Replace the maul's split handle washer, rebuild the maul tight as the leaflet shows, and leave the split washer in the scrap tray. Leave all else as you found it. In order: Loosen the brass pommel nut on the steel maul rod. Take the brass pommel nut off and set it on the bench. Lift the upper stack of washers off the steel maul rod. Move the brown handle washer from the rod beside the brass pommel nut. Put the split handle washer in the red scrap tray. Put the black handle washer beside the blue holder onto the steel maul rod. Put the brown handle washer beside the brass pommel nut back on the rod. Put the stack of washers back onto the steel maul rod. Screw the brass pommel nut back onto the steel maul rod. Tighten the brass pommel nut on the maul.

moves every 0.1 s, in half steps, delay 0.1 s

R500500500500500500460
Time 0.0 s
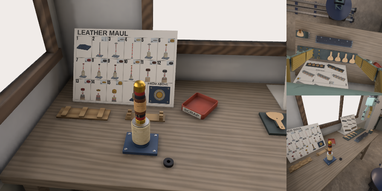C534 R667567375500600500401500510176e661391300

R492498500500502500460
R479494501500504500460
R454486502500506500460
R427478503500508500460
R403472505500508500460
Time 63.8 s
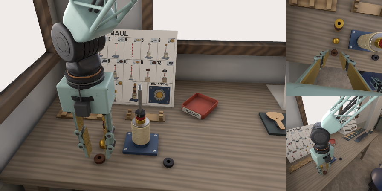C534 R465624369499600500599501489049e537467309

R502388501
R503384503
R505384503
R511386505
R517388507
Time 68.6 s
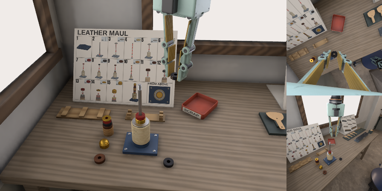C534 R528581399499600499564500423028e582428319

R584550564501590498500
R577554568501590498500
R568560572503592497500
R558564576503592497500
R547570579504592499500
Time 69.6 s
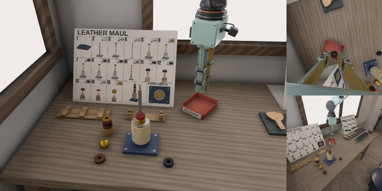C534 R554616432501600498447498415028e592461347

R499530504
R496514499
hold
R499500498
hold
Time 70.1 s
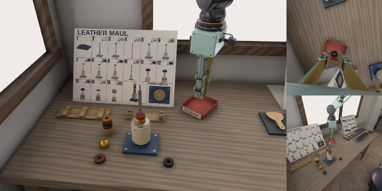C534 R554620433500600500447501415028e592462348

hold
R500506500
R502516501
R502532499
R502544499
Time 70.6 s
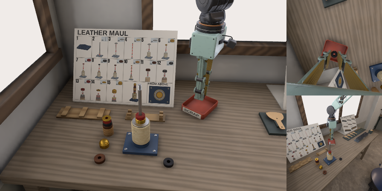C534 R554623433501600500448500415028e591465349

R502546499
R504542499
R502530499
R501520498
R500512500
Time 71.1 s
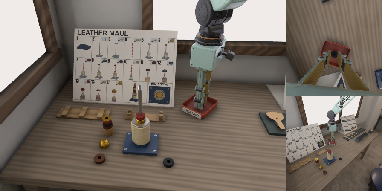C534 R555633432500600500448500415028e591471351

R500508500
hold
hold
hold
R500502500500500500510
hold
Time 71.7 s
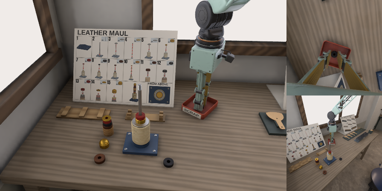C534 R555634432500600500448500415028e591471351

hold
hold
R500498500
R500490500
R500478500
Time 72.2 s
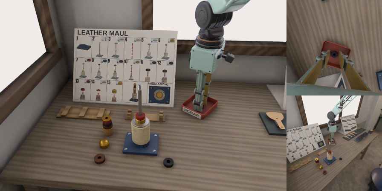C534 R555633432500600500448500415038e591471351

R500460500
R499444498500496500511
R493428486500476500500
R488424468498452499500
R478440444498440499500
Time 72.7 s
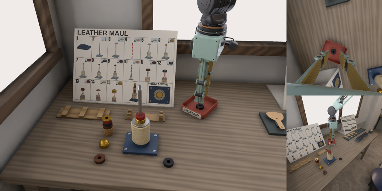C534 R554618429500600501463501407050e592459346

R470462426498438499500
R467480414498438499500
R466488412499438498500
R461494413496440499500
R459498414496440499500
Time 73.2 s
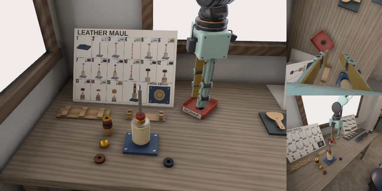C534 R545612408500600502518502402050e586444334

R456500418496438499500
R452500417496438499500
R449500420496440499500
R447502419496440499500
R447502419498440499500
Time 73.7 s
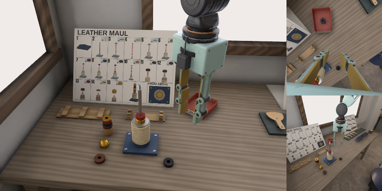C534 R534612389500600501563501423050e578438326

R449506420498440499500
R449510422498438499500
R449520426498438501500
R459534437496440501500
R469544452498444501500
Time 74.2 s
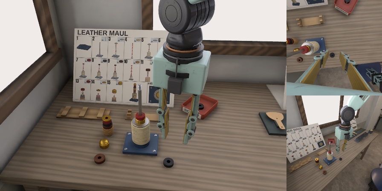C534 R520617368500600501596500474050e565437314

R482546474498464501500
R492538490
R500522500
R502512501
hold
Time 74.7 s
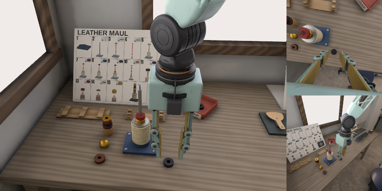C534 R518625364500600500599500489050e561442315

R500502500500500500500
R500500500
hold
R500502500
R498508501
R496518501
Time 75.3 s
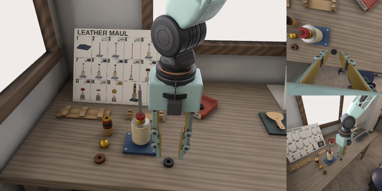C534 R518625364500600500599500489050e561442315

R498534501
R500544500
R500540500
R500524500
R500512500
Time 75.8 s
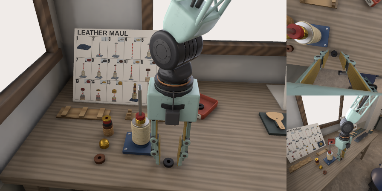C534 R517634364500600500599500489050e558449318

hold
hold
R500498500500500500460
R500498500500500500460
R500500500500500500460
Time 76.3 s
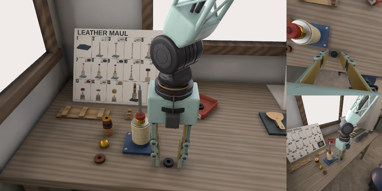C534 R517635364500600500599500489046e558449318

R500500500500500500460
hold
hold
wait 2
R500488500
R500470500
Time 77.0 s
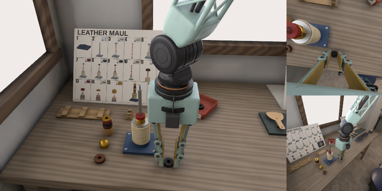C534 R517635364500600500599500489028e558449318

R500438500
R500414500
R500394500
R498386499
R498384501
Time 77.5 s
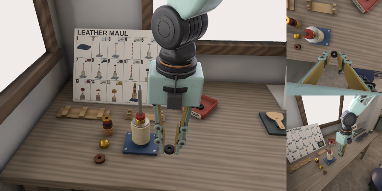C534 R517615364499600501599501489028e565433310

R495384505
R492384508
R489386511
R483386518
R474392526
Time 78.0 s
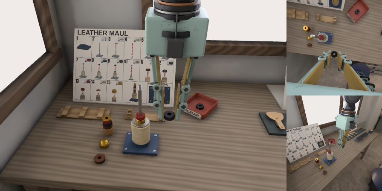C534 R515584366499600501599501489028e573417301

R458410540
R441432557
R430474568
R429508570
R447538552
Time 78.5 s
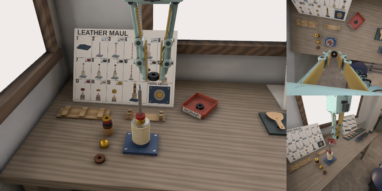C534 R502567379501600499599499489028e568425306

R472548528
R489542510
R498528501
R500520500
R500518500
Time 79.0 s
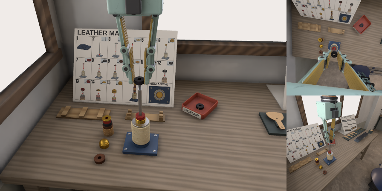C534 R497576384500600500599500489028e565431309

hold
R500506500
hold
hold
R498512499
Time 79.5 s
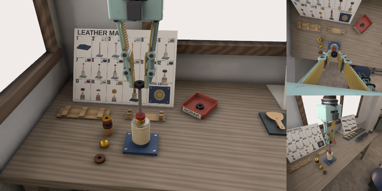C534 R497578384500600500599500489028e564432309

R498526499
R500550500
R500566500
R500580500
R500578500
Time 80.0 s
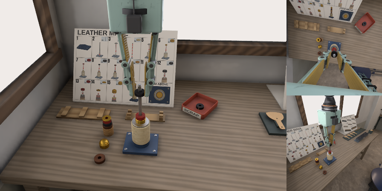C534 R497589384501600499599499489028e561439313

R500564500
R500550500
R501532498
R500518500
R500506500
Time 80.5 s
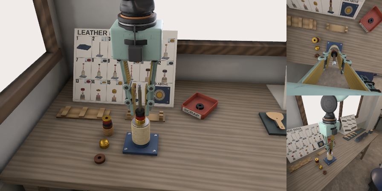C534 R497602384500600500599500489028e559445316

hold
hold
hold
R500502500500500500522
hold
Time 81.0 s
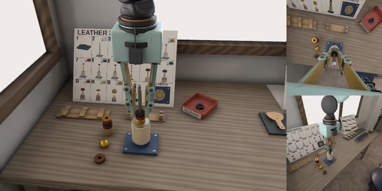C534 R497603384500600500599500489028e559445316

hold
hold
R500498500
hold
R500494500
R500486500
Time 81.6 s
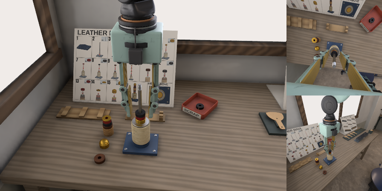C534 R497603384500600500599500489050e559445316

R500470500
R500452500
R500436500
R500428500
R500424500
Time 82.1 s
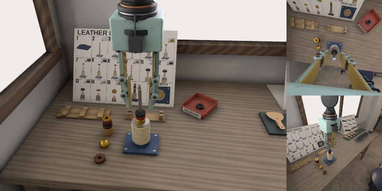C534 R497592384500600500599500489050e562437312

R500426500
R487430494
R465440482
R437460471
R416482459
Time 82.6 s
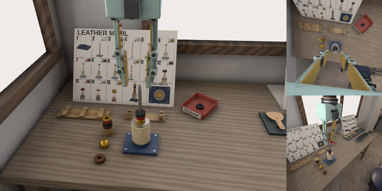C534 R492574382499600500599501489050e562431306

R406508456
R408532457
R423556463
R441582472
R458598480
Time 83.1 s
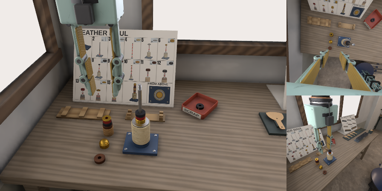C534 R471580372501600500599499489050e548443303

R472606488
R481608493
R489610495
R493608496
R498604499
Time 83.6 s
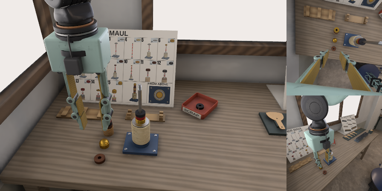C534 R465607369501600499599498489050e539460306

R500586500
R502566501
R500540500
R500520500
R500508500
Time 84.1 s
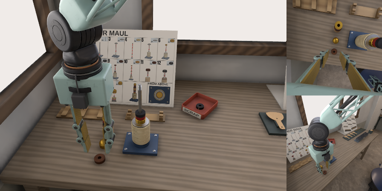C534 R465624369501600499599499489050e536469309

hold
hold
R500510500
R500520500
R500536500
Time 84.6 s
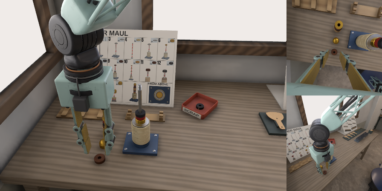C534 R465625369500600500599500489050e536469309

R500542500
R500540500
R500526500
R500510500
R500504500
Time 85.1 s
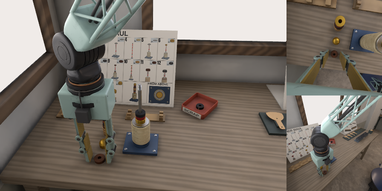C534 R465634369500600500599500489050e535475311

hold
R500500500500500500460
R500500500500500500460
R500500500500500500460
R500500500500500500460
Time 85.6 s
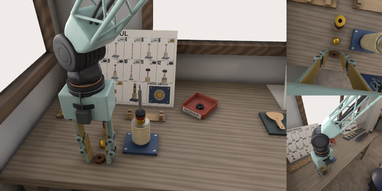C534 R465635369500600500599500489048e535475311

R500500500500500500464
hold
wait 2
R500488500
R500472500
R500442500
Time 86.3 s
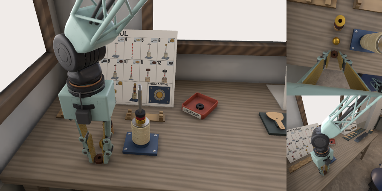C534 R465633369500600500599500489031e535473310

R500420500
R502400501
R502392501
R504388501
R504386501
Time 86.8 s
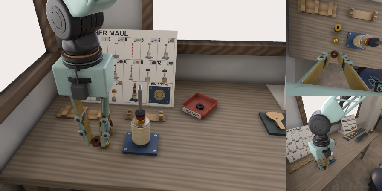C534 R465610369499600501599501489031e541456306

R507388504
R511390507
R516390509
R524392513
R538400519
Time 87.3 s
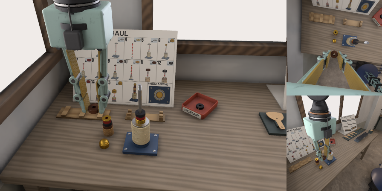C534 R468581370499600501599501489031e549440301

R557416528
R579448538
R591478545
R595506548
R588518542
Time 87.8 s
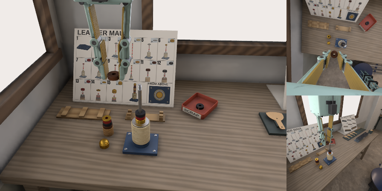C534 R486567379499600500599501489031e563429305

R561534529
R529542514
R507538504
R502526501
R500518500
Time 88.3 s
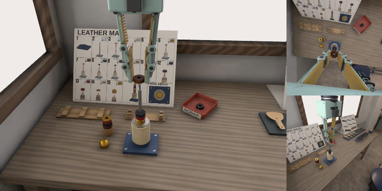C534 R497575384500600499599500489031e565431309

R500516500
R500512500
hold
hold
hold
